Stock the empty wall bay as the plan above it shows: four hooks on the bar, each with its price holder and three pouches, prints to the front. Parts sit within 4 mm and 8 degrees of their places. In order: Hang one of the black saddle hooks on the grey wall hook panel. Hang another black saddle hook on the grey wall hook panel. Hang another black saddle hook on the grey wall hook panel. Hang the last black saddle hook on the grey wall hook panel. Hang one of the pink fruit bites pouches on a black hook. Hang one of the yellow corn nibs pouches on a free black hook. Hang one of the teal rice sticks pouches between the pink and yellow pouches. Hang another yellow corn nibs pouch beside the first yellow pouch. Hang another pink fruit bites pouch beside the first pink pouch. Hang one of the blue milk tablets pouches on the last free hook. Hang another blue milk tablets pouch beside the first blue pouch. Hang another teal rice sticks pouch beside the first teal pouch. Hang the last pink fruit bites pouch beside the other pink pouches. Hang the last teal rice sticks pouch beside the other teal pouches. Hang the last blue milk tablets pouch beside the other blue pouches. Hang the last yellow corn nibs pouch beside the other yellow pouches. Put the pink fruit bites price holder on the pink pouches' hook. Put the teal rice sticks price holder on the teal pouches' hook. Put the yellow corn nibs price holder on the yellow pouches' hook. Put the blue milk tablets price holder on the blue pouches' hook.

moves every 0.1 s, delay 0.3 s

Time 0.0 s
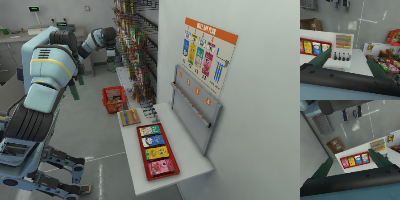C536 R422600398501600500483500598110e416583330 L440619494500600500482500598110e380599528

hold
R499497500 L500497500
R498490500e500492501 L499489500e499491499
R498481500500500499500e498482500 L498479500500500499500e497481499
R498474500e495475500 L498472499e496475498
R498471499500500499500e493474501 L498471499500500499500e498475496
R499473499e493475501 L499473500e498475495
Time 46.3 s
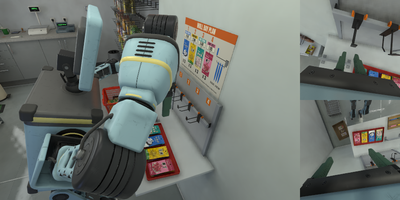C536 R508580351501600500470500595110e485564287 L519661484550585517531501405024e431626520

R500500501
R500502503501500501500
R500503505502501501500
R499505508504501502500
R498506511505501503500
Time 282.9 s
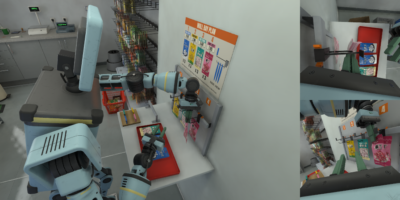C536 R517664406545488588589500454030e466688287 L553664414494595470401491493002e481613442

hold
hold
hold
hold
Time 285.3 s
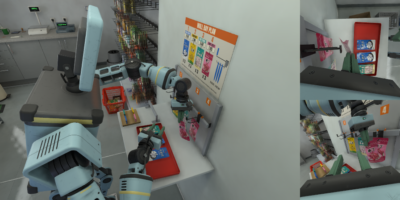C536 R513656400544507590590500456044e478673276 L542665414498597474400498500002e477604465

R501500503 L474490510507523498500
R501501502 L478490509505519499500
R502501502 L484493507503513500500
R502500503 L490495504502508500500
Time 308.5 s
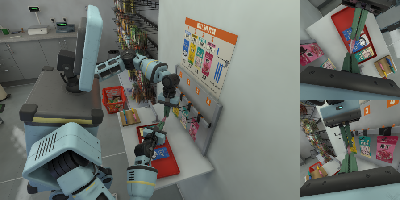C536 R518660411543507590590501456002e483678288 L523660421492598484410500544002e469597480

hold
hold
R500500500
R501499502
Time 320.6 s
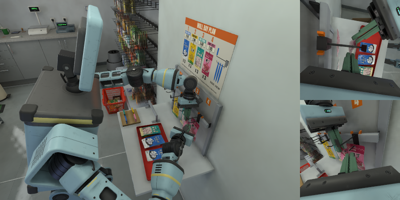C536 R554662407552517584585500447002e498663289 L552664418495595470402490482002e480610453

hold
hold
hold
hold
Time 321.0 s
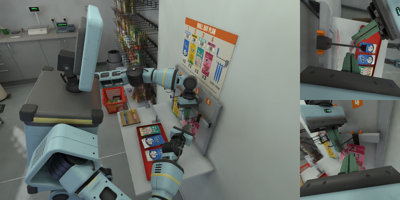C536 R554662407552517584585500447002e498663290 L552663418495595470402489482002e480610453

hold
hold
hold
hold
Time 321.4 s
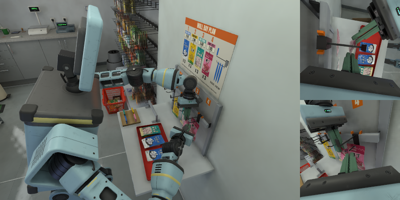C536 R554662407552517584585500447002e498663290 L552663418495595470402489482002e480610453

R499499499 L499499500
R498499497 L498498499
R497498496e497502497 L496498499
R496498497 L495498499e498492509
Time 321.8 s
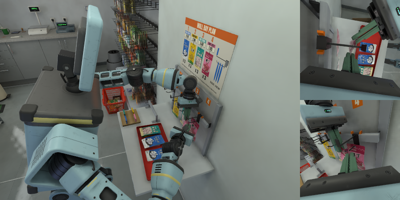C536 R554662407552517584585500447002e498663290 L552663418495595470402489482002e480610453

R496498498 L496497499
R497498499 L497497499
R498499499 L498498500
hold
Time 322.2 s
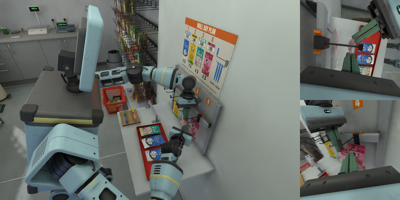C536 R553661406552517584585500447002e497663288 L551663417496595470402490481002e479608456

hold
hold
hold
hold
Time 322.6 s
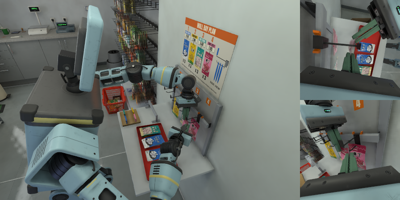C536 R552661406552517584585500447002e497664288 L550662417496595470402490481002e479607457

hold
R501500500
L501501501
R502501501 L502501501
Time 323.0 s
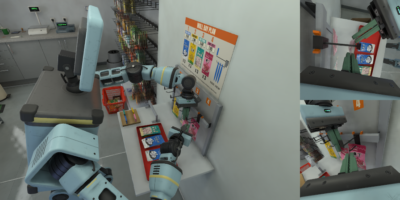C536 R552661406552517584585500447002e497664288 L550662417496595470402490481002e479607457

R503502501 L503502501
R503502500 L503502501
R503502500 L503502501
R503502500 L503501501
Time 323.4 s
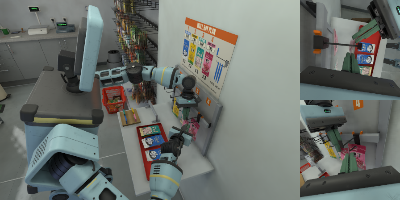C536 R552661406552517584585500447002e497664288 L550662417495595470402489481002e479607457

R503502501 L503501501
L502502501
R502501501 L502502502
hold
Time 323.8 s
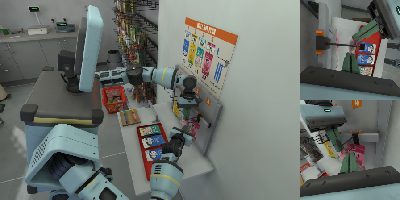C536 R554662407552517584585500447002e497663289 L552663418495595470402489482002e480609454

hold
hold
hold
hold
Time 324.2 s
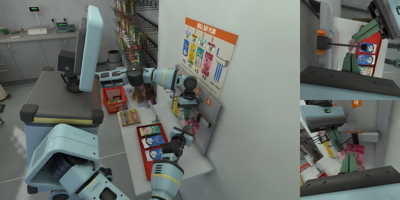C536 R554662407552517584585500447002e498664289 L552664418495595470402489481002e480610453

hold
hold
hold
hold
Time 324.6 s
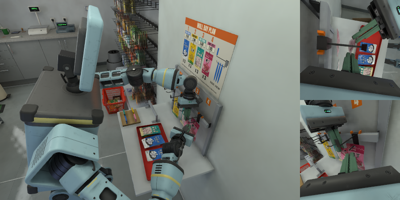C536 R554662407552517584585500447002e498664289 L552664418495595470402489481002e480610453

hold
hold
hold
hold
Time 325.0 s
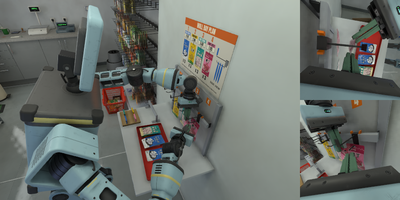C536 R554662407552517584585500447002e498664289 L552664418495595470402489481002e480610453

hold
hold
hold
R501501500 L501500501
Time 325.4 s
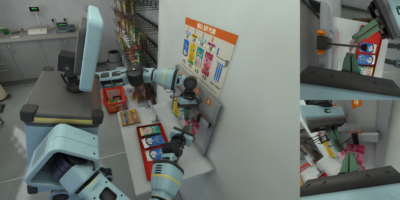C536 R554662407552517584585500447002e498664289 L552664418495595470402489481002e480610453

R502501500 L502501501
R503501501
L502501501
R502501501 L502501502
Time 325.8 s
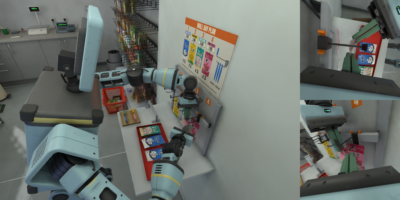C536 R554662407552517584585500447002e498664289 L553664418496595470402490481002e480610453

R502502500
L501501501
hold
hold
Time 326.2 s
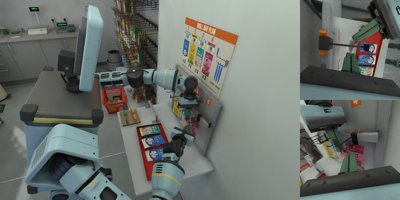C536 R555663407552517584585500447002e498663290 L553664418495595470402489481002e480611451

hold
hold
hold
hold
